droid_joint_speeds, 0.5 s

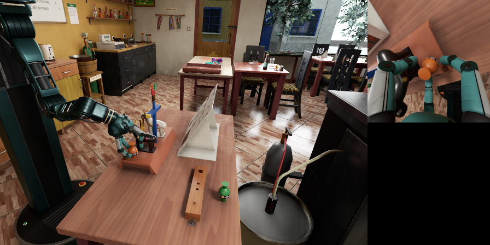R joints 7 22 88 46 -71 129, 597 54 90, 24 24 -94, -66 -67 -33, 55, tips 0 -36 153, 31 18 153, -31 18 153. Torso joints 674. Base. Camera 1115 -469 558, -42 79 -44, 88 48 3

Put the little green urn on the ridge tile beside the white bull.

[-0.01, 0.07, 0.45, -0.26, -0.23, -0.15, 0.63, 0.000, 0.000, 0.000, 0.000, 0.000, 0.000, 0.000, 0.000, 0.000, 0.000, 0.000, 0.000, 0.000]
